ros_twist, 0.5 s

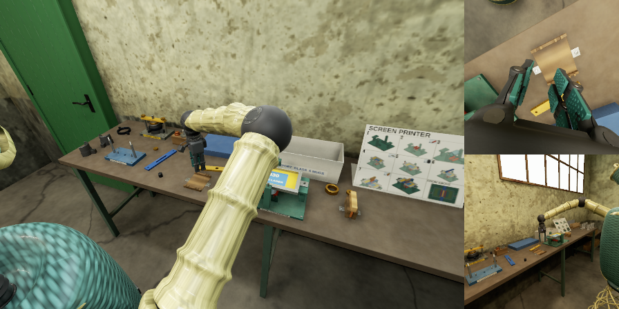R 708 224 138, -1 0 -100, 51 86 -1, 37. Base. Camera 139 -385 762, 66 48 -57, 56 -83 -4

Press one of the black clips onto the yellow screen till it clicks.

twist: {linear: {x: -0.050, y: 0.223, z: -0.035}, angular: {x: 0.01, y: 0.00, z: 0.68}}
gripper: {position: 0.040}
cmd_vel: {linear: {x: 0.000, y: 0.000}, angular: {z: 0.000}}
